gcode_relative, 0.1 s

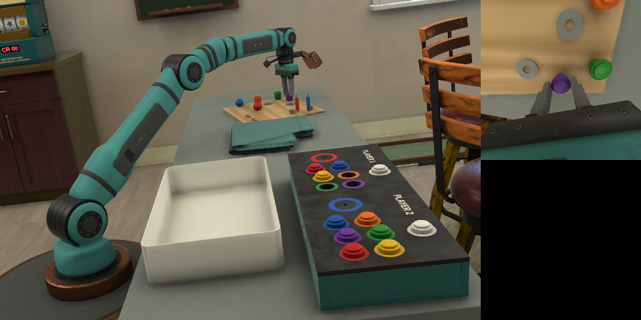R 883 633 786, 0 -1 -100, -34 94 0, 34. Base. Camera 393 -1473 1238, 11 94 -32, 98 -16 -12

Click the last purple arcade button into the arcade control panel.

G91 G1 X0.0 Y0.0 Z0.0 A0.0 B0.0 C0.0 S0.3
